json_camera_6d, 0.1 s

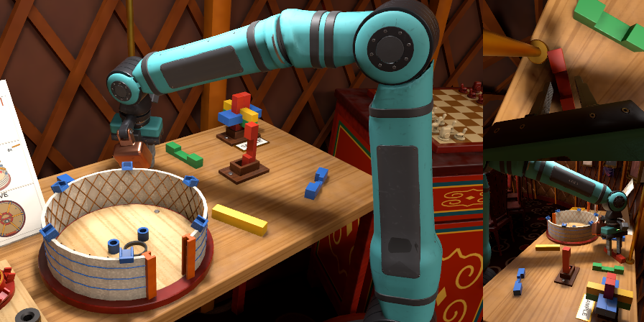R -245 -1 1196, -5 76 65, 99 10 -4, 42. Camera 611, 7 -88 -48
{"arm": {"position": [-0.245, -0.001, 1.196], "rotation": [0.094, -0.644, 0.759, 0.994, 0.098, -0.041], "gripper": 0.042}}

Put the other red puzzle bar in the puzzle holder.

{"arm": {"position": [-0.245, 0.004, 1.201], "rotation": [0.094, -0.644, 0.759, 0.994, 0.097, -0.041], "gripper": 0.042}}
